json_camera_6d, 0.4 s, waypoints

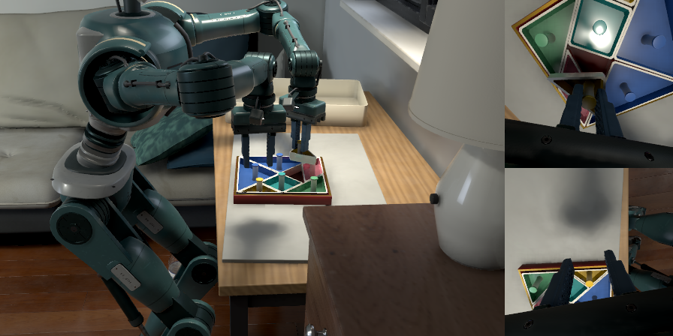R 12 -15 1321, -1 91 42, -99 6 -15, 40. L 120 -58 1519, -1 91 42, -76 -28 59, 17. Base. Camera 695, 1 -91 -42
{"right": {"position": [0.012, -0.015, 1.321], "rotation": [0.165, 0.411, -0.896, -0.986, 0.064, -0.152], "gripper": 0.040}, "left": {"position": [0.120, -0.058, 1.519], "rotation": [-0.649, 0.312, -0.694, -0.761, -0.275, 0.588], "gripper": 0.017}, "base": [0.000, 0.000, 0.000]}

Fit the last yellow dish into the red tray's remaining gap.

{"right": {"position": [0.012, -0.015, 1.321], "rotation": [0.165, 0.411, -0.896, -0.986, 0.064, -0.152], "gripper": 0.040}, "left": {"position": [0.105, -0.030, 1.523], "rotation": [-0.863, 0.203, -0.462, -0.504, -0.363, 0.784], "gripper": 0.001}, "base": [0.000, 0.000, 0.000]}
